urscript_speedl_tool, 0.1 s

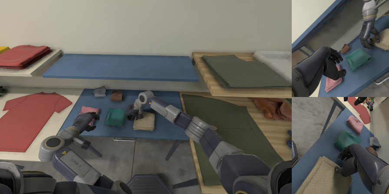R -89 666 389, 11 99 -1, -99 11 6, 30, tips 15 24 124, 21 69 125, 4 69 125, -13 70 121, -27 72 110. L -288 559 301, 8 92 39, -19 40 -90, 30, tips 15 -24 124, 21 -70 125, 4 -69 125, -12 -70 121, -27 -71 109. Base. Head 0 48. Camera 1501, 0 75 67, 100 0 0

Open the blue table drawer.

speedl(in_tool([0.000, 0.000, 0.000, 0.00, 0.00, 0.00]), a=5) # right
rq_move(172) # right
set_thumb([0.002, -0.012, 0.000]) # right
set_index([0.000, 0.011, 0.000]) # right
set_middle([0.000, 0.000, 0.000]) # right
set_ring([0.000, 0.000, 0.000]) # right
set_little([0.000, 0.016, 0.002]) # right
speedl(in_tool([0.000, 0.000, 0.000, 0.00, 0.00, 0.00]), a=5) # left
rq_move(175) # left
set_thumb([0.000, 0.000, 0.000]) # left
set_index([0.000, 0.000, 0.000]) # left
set_middle([0.000, 0.000, 0.000]) # left
set_ring([0.000, 0.000, 0.000]) # left
set_little([0.000, 0.000, 0.000]) # left
set_base([0.000, 0.000, 0.00])
set_head([0.00, 0.00])
